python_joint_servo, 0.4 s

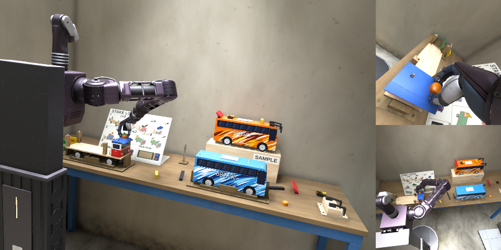R joints 101 50 -124 109 117 -34 -45, 436 -111 951, -1 -1 -100, 13 99 -1, 30, tips 12 18 104, 20 60 105, 5 61 106, -8 34 56, -18 33 50. Torso joints 710. Base. Camera -913 -806 1358, 95 24 -20, 26 -96 11
arm.servo_j([1.759, 0.879, -2.161, 1.898, 2.040, -0.587, -0.786])
arm.gripper.move(0.030)
arm.move_thumb(0.012, 0.018, 0.104)
arm.move_index(0.020, 0.060, 0.105)
arm.move_middle(0.005, 0.061, 0.106)
arm.move_ring(-0.008, 0.034, 0.056)
arm.move_little(-0.018, 0.033, 0.050)
torso.move(0.710)
base.move(0.000, 0.000, 0.000)

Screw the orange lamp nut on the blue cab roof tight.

arm.servo_j([1.598, 0.706, -1.940, 1.564, 2.286, -1.189, -1.624])
arm.gripper.move(0.029)
arm.move_thumb(0.013, 0.019, 0.104)
arm.move_index(0.020, 0.060, 0.106)
